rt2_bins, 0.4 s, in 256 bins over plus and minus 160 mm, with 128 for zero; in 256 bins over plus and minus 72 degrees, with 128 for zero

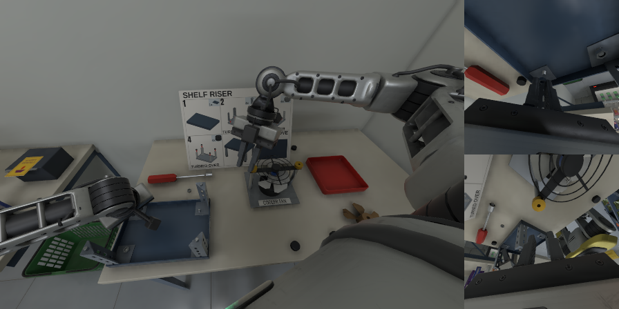R 346 -190 174, -22 36 -91, -85 -53 0, 24. L 428 139 42, 39 16 -91, -39 92 0, 12. Base. Head -26 46. Camera 113 -35 499, 63 -30 -72, -44 -90 0

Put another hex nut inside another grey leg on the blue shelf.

0 128 128 128 128 128 128 199 127 128 119 128 128 129 255 128 128 128 128 128
